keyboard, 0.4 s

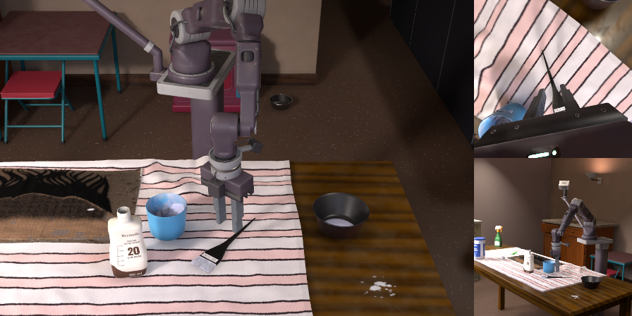R -10 877 1088, 4 100 6, 77 0 -64, 36. Camera 943, 0 54 84, 100 -1 0

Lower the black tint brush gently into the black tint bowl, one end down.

> f27 s1 k2 q3 j2
